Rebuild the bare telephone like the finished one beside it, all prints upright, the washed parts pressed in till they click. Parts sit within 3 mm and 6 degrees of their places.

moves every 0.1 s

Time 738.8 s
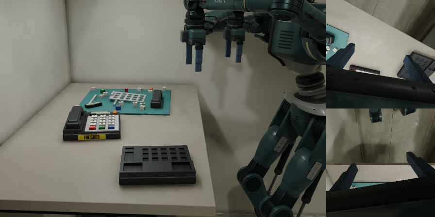C518 R571572642499600499518499402110e547544709 L524566568501600500519500402110e582509521

hold
L505500495
L513500486
L521500476
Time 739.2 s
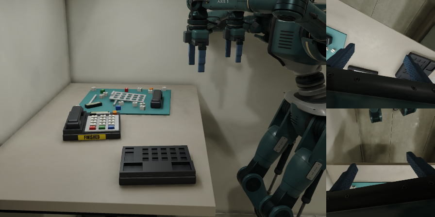C518 R571572642500600499518499402110e547544709 L527566564501600500519500402110e584509519

L528500468
L531500464
L532500463e537503470
L532500464
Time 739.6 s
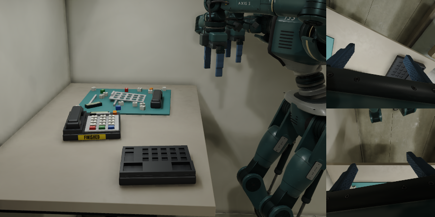C518 R571572642500600499518499402110e547544709 L540567549500600500519500402110e597511505

L532500465
L532500464
L532500463
L529500468
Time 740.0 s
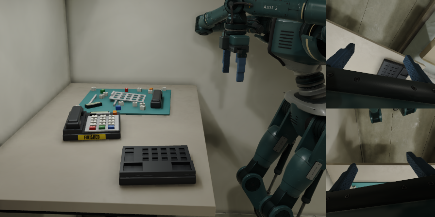C518 R571572642500600499518499402110e547544709 L552567536500600500519500402110e614516495

L522500476
L513500486
L505500494
hold
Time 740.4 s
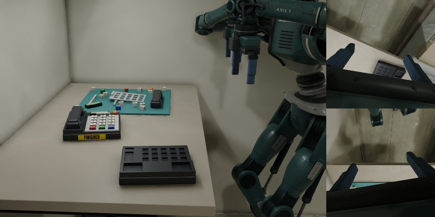C518 R571572642500600499518499402110e547544709 L558566529501600500519500402110e622520492

hold
hold
B502502502
B507505506
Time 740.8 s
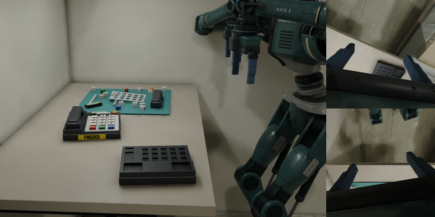C518 R571572642499600499519499402110e547544709 L558566529501600500519500402110e622520491

B514511511
B521517517
B527523522
B533527527
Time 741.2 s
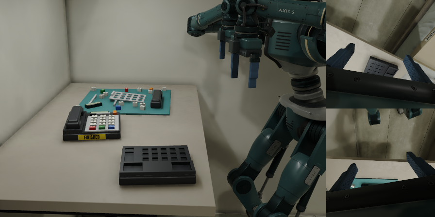C518 R562572629499600499524499403110e537544696 L556566515501600500524500403110e622520483

B538531531
B541535534
B544537536
B545538538
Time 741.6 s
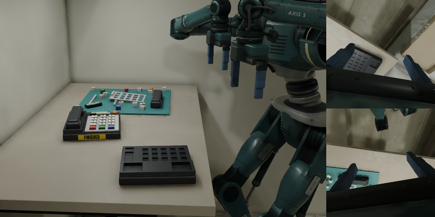C518 R550572606500600499532499405110e516544669 L553566492501600500533500405110e622520464

B546539539
B546539539
B545538537
B542536535
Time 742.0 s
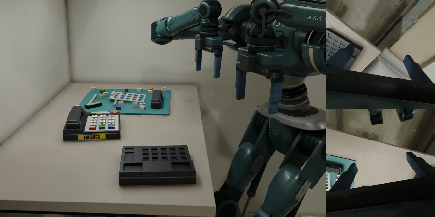C518 R535572572500600499544499410110e497544634 L553567460501600500544500410110e624520443

B538533532
B534528528
B529524524
B523519519
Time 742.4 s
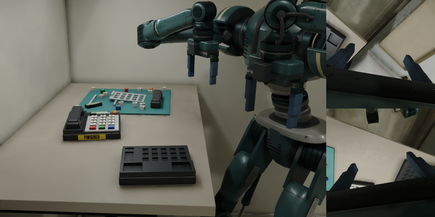C518 R528572550500600499551500414110e484544607 L555567439501600501551500414110e627520427

B516513514
B510508508
hold
hold
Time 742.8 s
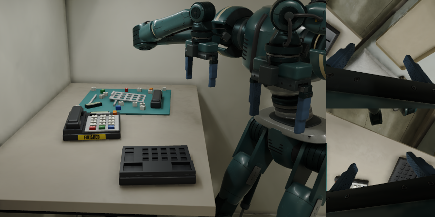C518 R527572544500600499553500415110e481544598 L556567434501600501553500415110e629520422

hold
hold
hold
hold
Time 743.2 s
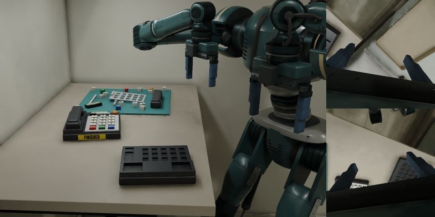C518 R527572545500600499553499415110e481544598 L556567434501600500553500415110e629520423

R498500500500502500500
R493499498500508499500
R484499495500518499500
R473498493500529498500
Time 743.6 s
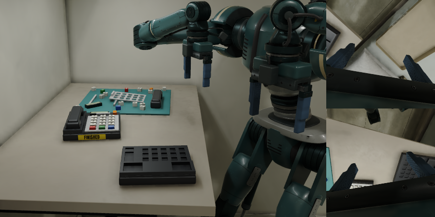C518 R523572543501600499537499407110e481544600 L556566434501600500553500415110e629520422

R461498493500540498500
R449498495500549498500
R438499501500557498500
R428500511501565498500e508494538
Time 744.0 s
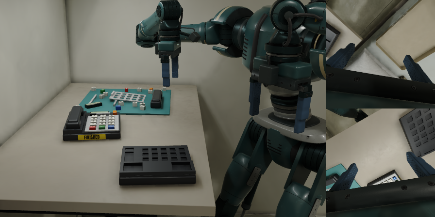C518 R500571543504600497464499407110e483544611 L556566434501600500553500415110e629520422

R420502523501570498500e511494542
R416503537501574499500e514496542
R416505552502575499500e516497540
R421505565503574499500e518494539
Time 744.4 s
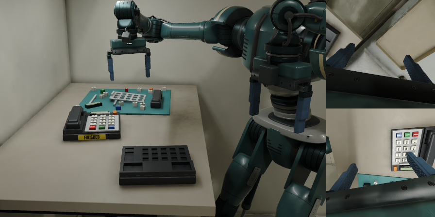C518 R466572560504600495401503487110e488542628 L556566434501600500553500415110e629520422

R428506576503573500500e520495537
R439505583504569501500e521494535
R452505585504563501500
R465505582504556501500
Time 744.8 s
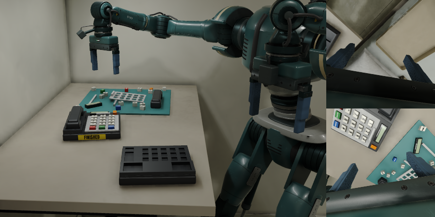C518 R443575594501600497433503574110e496539642 L556566434501600500553500415110e629520422

R477504572503546501500
R485503559503536501500
R491502542502526501500
R496501523501514501500
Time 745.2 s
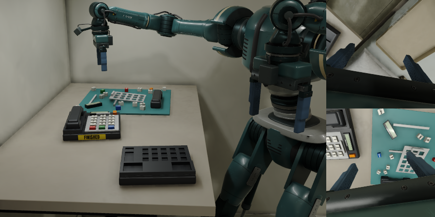C518 R437576617500600499475501597110e502539649 L556566434501600500553500415110e629520422

R499500509501505500500
R500500502501501500500
hold
hold
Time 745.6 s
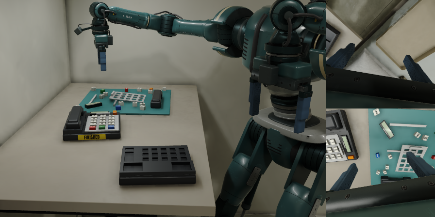C518 R437576618500600500477500597110e503539649 L556567434501600500553500415110e629520422

R489500505500511500474
R478503511500522500500
R474521512500531500500
R477541511500537500500
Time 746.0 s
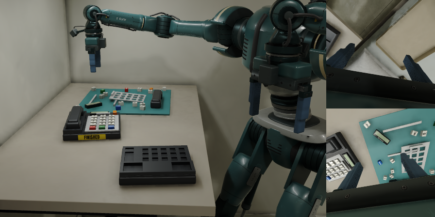C518 R429582622501600500511500599084e499540645 L556567434501600500553500415110e629520422

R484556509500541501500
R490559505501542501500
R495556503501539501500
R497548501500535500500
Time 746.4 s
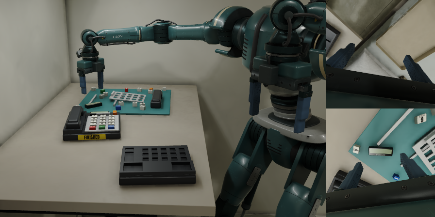C518 R425605624500600500563500578084e498545643 L556566434501600500553500415110e629520422

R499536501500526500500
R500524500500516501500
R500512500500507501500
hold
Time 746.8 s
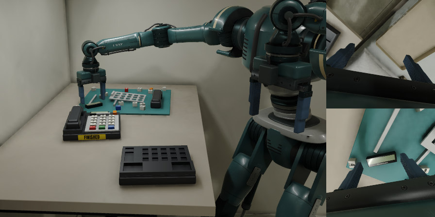C518 R425614624500600499578501562084e497549641 L556566434501600500553500415110e629520422

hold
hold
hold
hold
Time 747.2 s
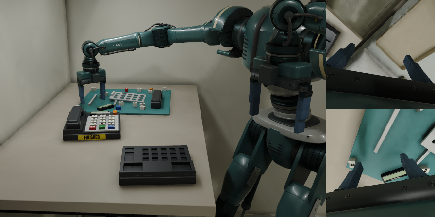C518 R425614624500600499578501563084e497549641 L556566434501600500553500415110e629520422

R500491500501500500460
R501483500501499500460
R504486498500491500460
R507495496499482499467
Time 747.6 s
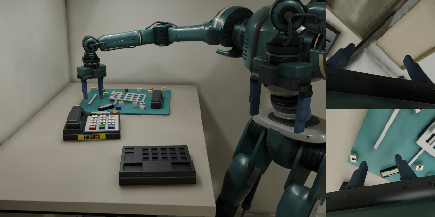C518 R425609624500600500575500566062e498547643 L556566434501600500553500415110e629520422

R509500495499474499500
R510500495500468500500
R511500494500463500500
R511500494499460500500
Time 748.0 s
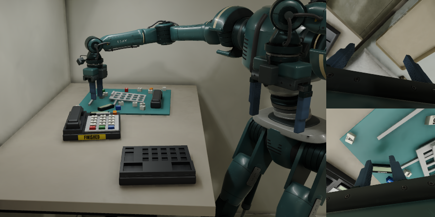C518 R430609621500600500532500595038e500546645 L556566434501600500553500415110e629520422

R511501494499459499500
R511501494499458499500e505494506
R511502493500457500500
R511503494499458500500
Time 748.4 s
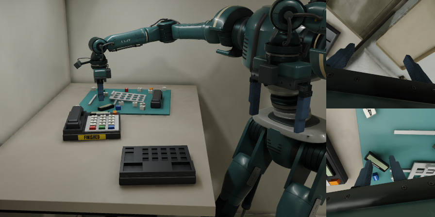C518 R434610618500600500472500596038e502545648 L556566434501600500553500415110e629520422

R511505495499460500500
R509506495499463500500
R507507495500468500500
R506507497500474499500
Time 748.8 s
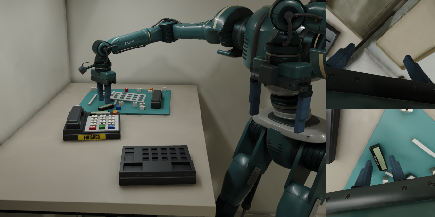C518 R438612616500600500429500570038e504544650 L556567434501600500553500415110e629520422

R504506499500485499500
R502505500500494500500
hold
hold
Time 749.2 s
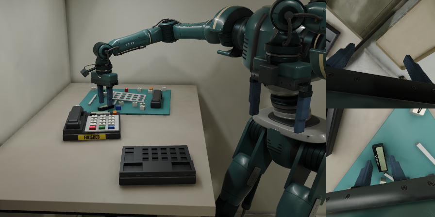C518 R439614616500600500423500563038e504545650 L556566434501600500553500415110e629520422

R499500500
hold
R500501500
R501506500500501500500
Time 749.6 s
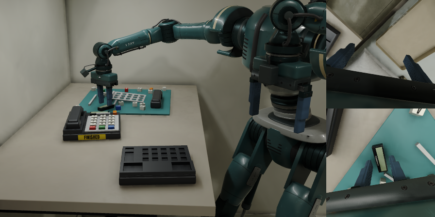C518 R439614616500600500423500564038e504545650 L556566434501600500553500415110e629520422

R502511501500502500500
R501511501
R500507500
R500504500
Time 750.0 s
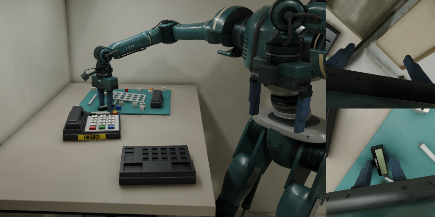C518 R439618616500600500424500565038e504546650 L556566434501600500553500415110e629520422

hold
hold
R500499500500500500462
hold
hold
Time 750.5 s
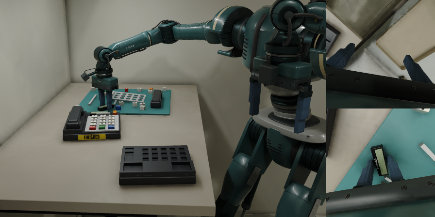C518 R439618617500600500424500565031e504546650 L556566434501600500553500415110e629520422

hold
hold
hold
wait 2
R500488500
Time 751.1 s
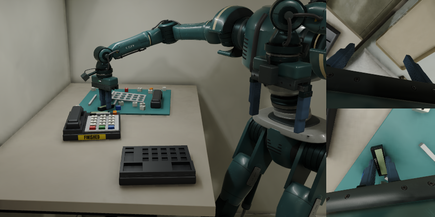C518 R439618617500600500424500565022e504546650 L556566434501600500553500415110e629520422

R501476497
R504471485500498500500
R508475471500495500500
R512483455500492500500
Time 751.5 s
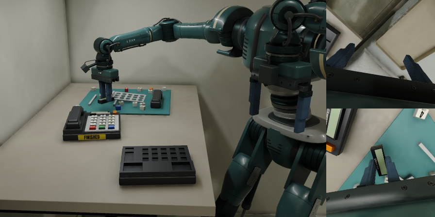C518 R441608611500600500422500562022e504544650 L556566434501600500553500415110e629520422

R516490444499491500500
R518496439500490499500
R518500439500489499500e481507476
R517501439500488500500
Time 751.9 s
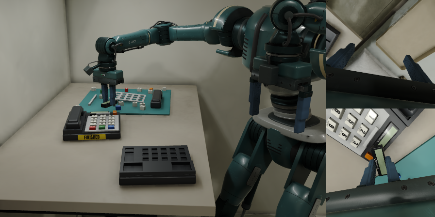C518 R447605586501600500414501550022e498547642 L556567434501600500553500415110e629520422

R517500439499488500500
R518500438499487500500
R518500438499487500500
R518501439500486500500
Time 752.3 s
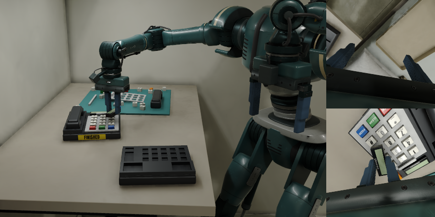C518 R454605564500600499407501536022e489551628 L556566434501600500553500415110e629520422

R517500439500487500500
R517500439500487500500
R517500439499487500500
R517500439499488500500e493501447
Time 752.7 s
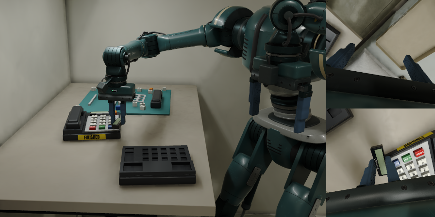C518 R462605535501600500401501515022e483554607 L556566434501600500553500415110e629520422

R517500439499489501500
R517500439500490501500
R517501440500491500500
R516502446499492500500
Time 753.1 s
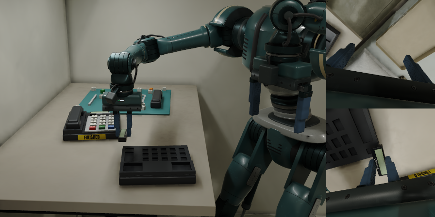C518 R469605509501600500400501500022e483554583 L556567434501600500553500415110e629520422

R514505453499494500500
R509507466
R506508478
R503505490
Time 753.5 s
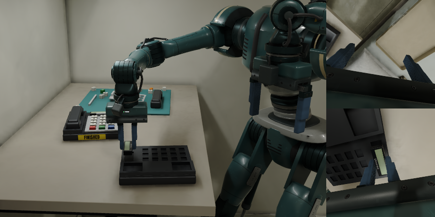C518 R473608494501600500400501495022e487554568 L556567434501600500553500415110e629520422

R501502497
hold
hold
R499505501
R499509502500500501500
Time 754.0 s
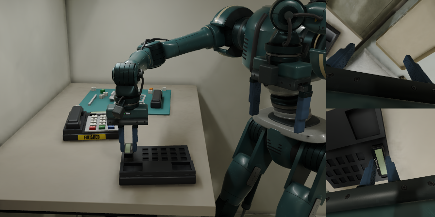C518 R473609493501600499400501495022e488555567 L556566434501600500553500415110e629520422

R499511501
R500510500
R501512500
R500514500
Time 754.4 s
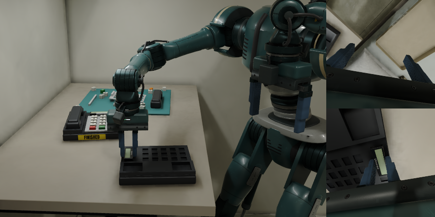C518 R473613493500600499400500495022e488556568 L556566435501600500553500415110e629520422

R499515500
R499514499
hold
hold
R499507499
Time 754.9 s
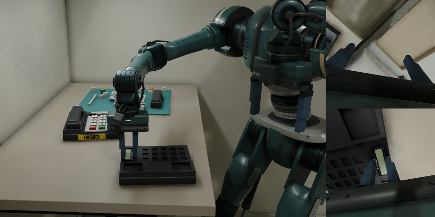C518 R473614494500600500400500495022e488557567 L556566435500600500553500415110e629520422

R499500499
R499499499
hold
hold
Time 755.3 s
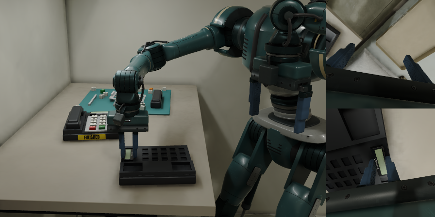C518 R473614494500600500400500495022e488557568 L556566434501600500553500415110e629520422

hold
R499498499499500500510
hold
hold
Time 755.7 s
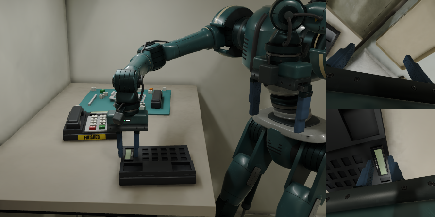C518 R473613493500600499400500495032e488556568 L556566434501600500553500415110e629520422

R500500500
R500499500
R500490500
R500479502500501500500
R500469512500504500500
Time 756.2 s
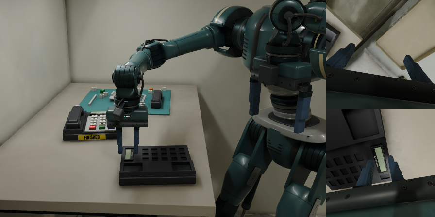C518 R473609494500600499400500495032e487555568 L556566434501600500553500415110e629520422

R500467525500509500500
R499474544501514500500
R499484558501517499500
R499493565500519499500
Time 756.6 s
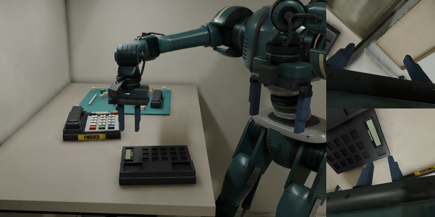C518 R473598510500600499401500513032e482551585 L556567434501600500553500415110e629520422

R500498567500521499500
R501501567501523499500
R500501567501524499500
R500501567501525499500
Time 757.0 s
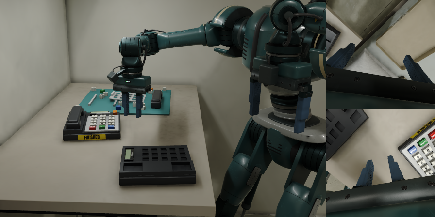C518 R473597538500600499410500544032e484551612 L556566434501600500553500415110e629520422

R500501567501527499500
R499501567500528500500
R499501567500528500500
R500500566501527499500
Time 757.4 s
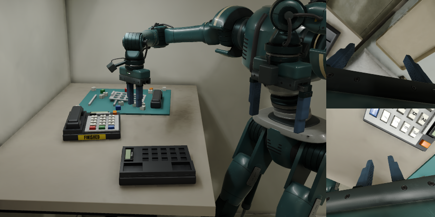C518 R473598566499600498434501575032e495547639 L556566434501600500553500415110e629520422

R500500566501527499500
R500500566501526499500
R499500567500526500500
R499500566500525500500
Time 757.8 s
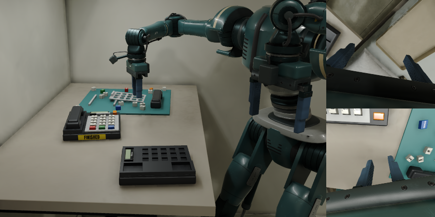C518 R473598593500600499467501594032e513538658 L556566434501600500553500415110e629520422

R499500566501524499500e545477527
R499500566501523499500e544481522
R499500566500521500500
R500499566500519500500
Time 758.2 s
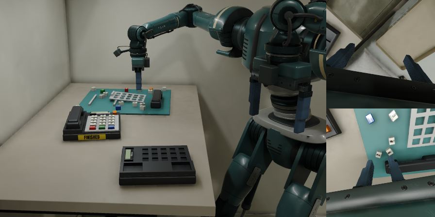C518 R473598618500600499496501600032e532529667 L556566434501600500553500415110e629520422

R500500566501516500500
R499500559501512500500
R499500551501509500500e518497504
R500500538e512501503
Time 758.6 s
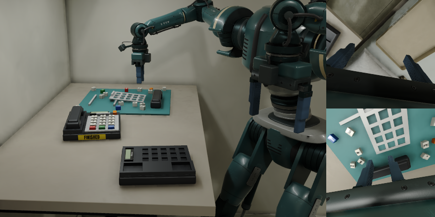C518 R473598644500600499518501598032e542525669 L556566434501600500553500415110e629520422

R500500526e506499501
R500500514500500500500
hold
hold
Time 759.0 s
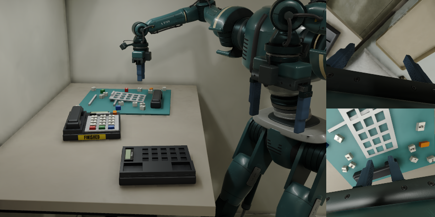C518 R473598653500600499520501598032e544524670 L556567434501600500553500415110e629520422

hold
R502500506500491500495
R504500515500481500500
R507500525500473500500
